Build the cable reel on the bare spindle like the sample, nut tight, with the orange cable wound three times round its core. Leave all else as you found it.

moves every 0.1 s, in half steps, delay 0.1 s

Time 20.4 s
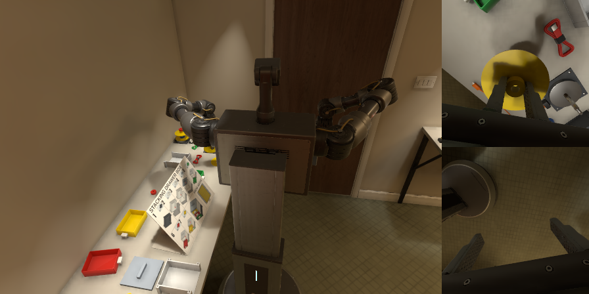C533 R615708530500600501561499580110e666611511 L466730608500600500462500592028e428636568

B529500501
B536500500
B543500500
B548500501
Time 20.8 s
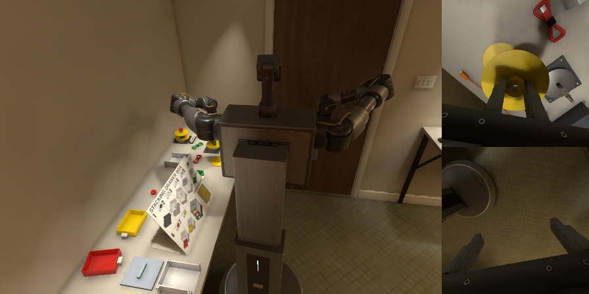C533 R619709544500600500560500580110e669611523 L470730622500600500462500592028e431636580

B554500501
B559500500
B563500500
B565500501
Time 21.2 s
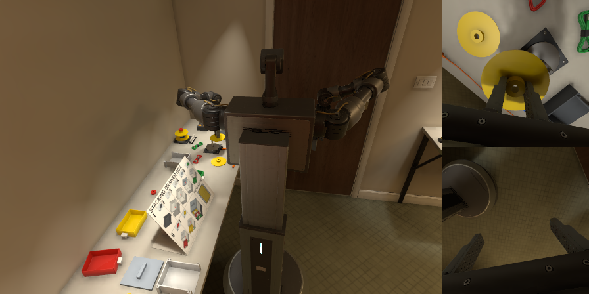C533 R626709567500600500560500580110e675611546 L476730645500600500462500592028e437636602

B568500501
B569500500
B570500500
B569500501
